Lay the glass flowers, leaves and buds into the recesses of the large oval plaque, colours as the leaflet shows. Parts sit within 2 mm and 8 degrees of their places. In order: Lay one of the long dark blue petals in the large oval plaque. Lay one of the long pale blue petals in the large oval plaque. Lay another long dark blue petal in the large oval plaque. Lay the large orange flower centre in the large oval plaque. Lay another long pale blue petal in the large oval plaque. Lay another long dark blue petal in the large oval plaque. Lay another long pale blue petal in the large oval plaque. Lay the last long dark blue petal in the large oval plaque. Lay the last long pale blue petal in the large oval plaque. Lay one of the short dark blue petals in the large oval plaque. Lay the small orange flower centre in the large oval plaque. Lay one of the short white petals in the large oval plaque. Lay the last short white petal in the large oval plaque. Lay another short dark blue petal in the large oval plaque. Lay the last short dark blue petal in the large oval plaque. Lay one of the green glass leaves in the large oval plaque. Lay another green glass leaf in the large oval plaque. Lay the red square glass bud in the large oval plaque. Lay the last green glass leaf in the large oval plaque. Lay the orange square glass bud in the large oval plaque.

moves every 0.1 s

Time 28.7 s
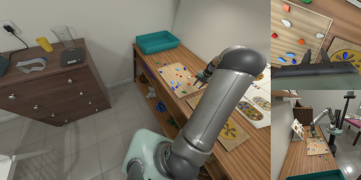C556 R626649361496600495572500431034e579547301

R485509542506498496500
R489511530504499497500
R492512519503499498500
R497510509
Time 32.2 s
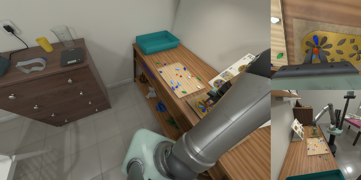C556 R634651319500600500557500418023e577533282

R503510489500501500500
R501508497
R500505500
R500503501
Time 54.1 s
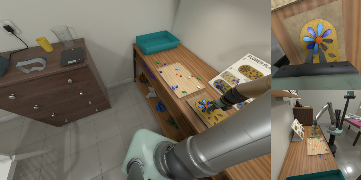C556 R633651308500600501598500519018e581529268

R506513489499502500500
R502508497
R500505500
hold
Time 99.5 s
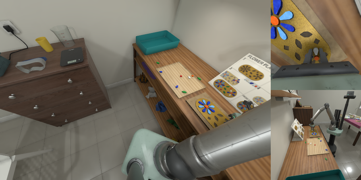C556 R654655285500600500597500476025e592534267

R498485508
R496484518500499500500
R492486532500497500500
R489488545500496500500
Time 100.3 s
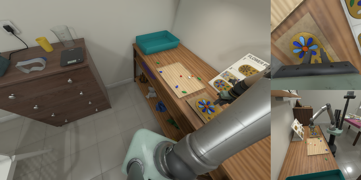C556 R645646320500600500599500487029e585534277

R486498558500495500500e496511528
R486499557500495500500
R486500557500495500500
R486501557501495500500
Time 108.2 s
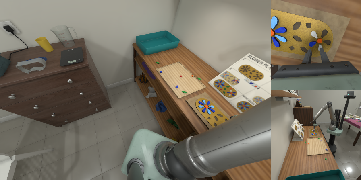C556 R642651277500600500562500422029e581528265

R476489542500507500500
R472492550500508500500
R469494552500509501500
R468495554500509501500
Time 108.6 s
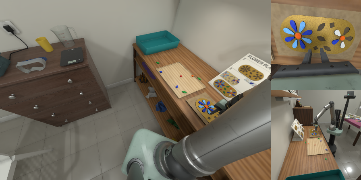C556 R630647299500600500552500414029e572526269

R469496554500509500500
R469497554500509500500
R469498554501509500500
R469499555501509500500
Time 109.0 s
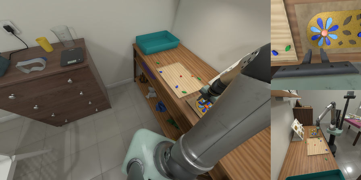C556 R618646321500600500541500409029e566527277

R469499554500509500500
R469499554500509500500e484510527
R469500554501509500500
R468501554501509500500
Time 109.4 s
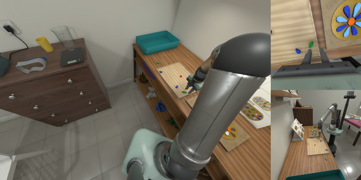C556 R602646348500600500526500403029e559532289

R469501554501509500500
R469502554500509500500
R469503554500509501500
R469503554501509500500
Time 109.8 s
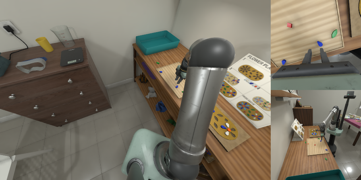C556 R588647372500600499512499401029e553540302

R469504554501509500500
R468505554501509500500
R470507553501509500500
R471508550501508500500
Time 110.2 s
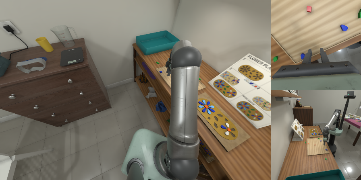C556 R574649396500600500498500400029e547554315

R474510546500507500500
R481512535500506500500
R488514522501504500500
R494510511
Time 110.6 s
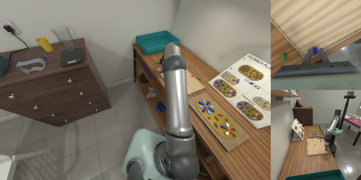C556 R566654409500600499490500400029e545569325

R498506504
R501502500
hold
hold
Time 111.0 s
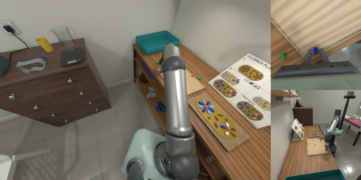C556 R566655409500600500490500400029e545570326

hold
R501502500
R501504500500499500500
R501507500
R501507500
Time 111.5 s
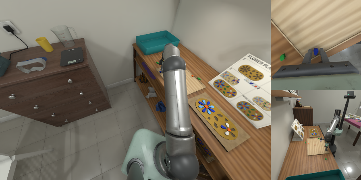C556 R566657409500600500491500400029e545570326

R500505499
hold
R500500500
R501500501500500500496
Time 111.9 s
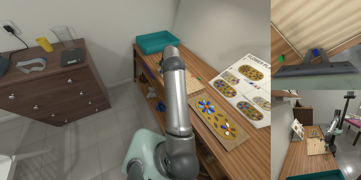C556 R566658409500600500491500400029e545571326

R500500500
R500500500500500500496
hold
R500500500500500500496
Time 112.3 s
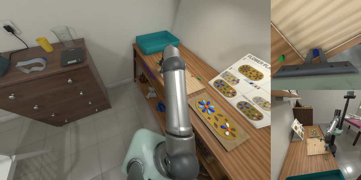C556 R567658409500600500491500400021e545571326

hold
R500500500500500500496
hold
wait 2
R500494500
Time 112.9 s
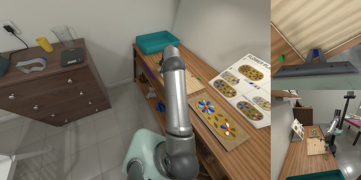C556 R567658409500600500491500400017e545571326

R501487499
R505485493500499500500
R511486485500498500500
R519488474500498500500
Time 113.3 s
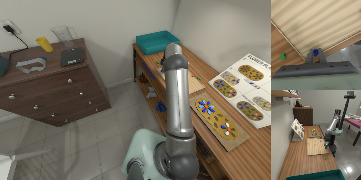C556 R568653407500600500492500400017e546565323

R526489464500497500500
R531490457499496500500
R533492454499496500500
R534494453499496500500
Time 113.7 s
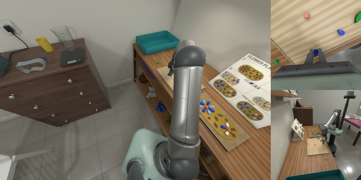C556 R582648388500600500498500400017e550551313

R534494452500496500500
R534495452500496500500
R535496452499496500500
R535497452499496500500
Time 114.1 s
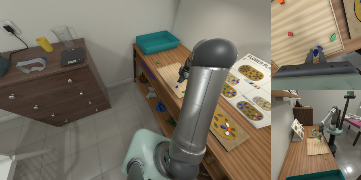C556 R598646367500600500505500400017e557540301

R534498452499496500500
R534498453499496500500
R534499453500496500500e512490481
R534499452500496500500
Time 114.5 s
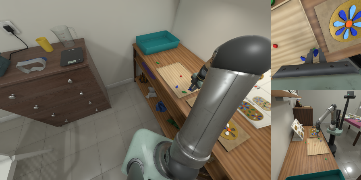C556 R613646345500600500511500401017e563534291

R534499452500496500500
R535500453499496500500
R535500453499496500500
R535500453500496500500
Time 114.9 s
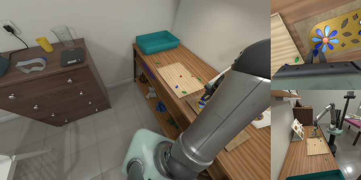C556 R626645327500600500517500401017e570531283

R534501452500496500500
R534503452500496500500
R535503452500496499500
R535504452499496499500
